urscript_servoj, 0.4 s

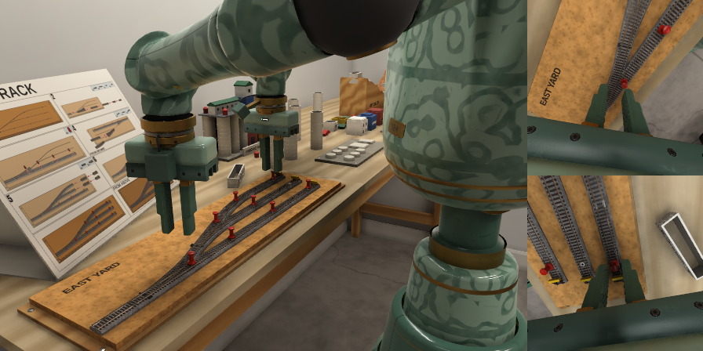R joints 60 58 -91 123 -148 90 -8, 320 -244 39, 0 0 -100, 77 -64 0, 20. L joints 75 21 -93 79 -133 93 -78, 496 101 68, 0 0 -100, -94 33 0, 21. Torso joints 425. Base. Camera 434 662 318, -10 -94 -31, -99 11 -3
servoj([1.0390, 1.0205, -1.5880, 2.1482, -2.5905, 1.5656, -0.1394]) # right
rq_move(210) # right
servoj([1.3137, 0.3735, -1.6149, 1.3745, -2.3195, 1.6177, -1.3580]) # left
rq_move(207) # left
set_torso([0.425])
set_base([0.000, 0.000, 0.0000])

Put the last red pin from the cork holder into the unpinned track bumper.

servoj([1.0870, 1.0881, -1.4603, 2.0461, -2.4536, 1.6178, -0.0167]) # right
set_base([0.000, 0.000, -0.0001])
